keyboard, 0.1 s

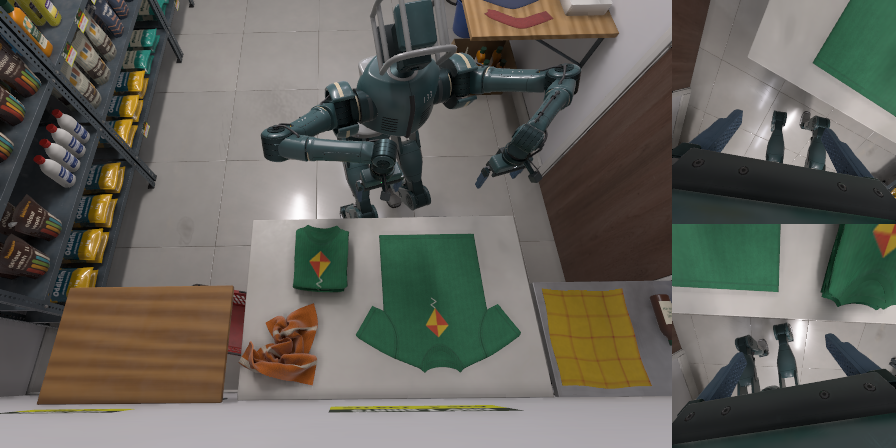R 111 988 535, 0 100 0, -96 0 -29, 110. L 485 987 577, 0 100 0, -96 0 -29, 110. Base. Camera 1182, -2 92 40, 100 2 0

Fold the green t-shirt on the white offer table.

B 26 -10 2.0
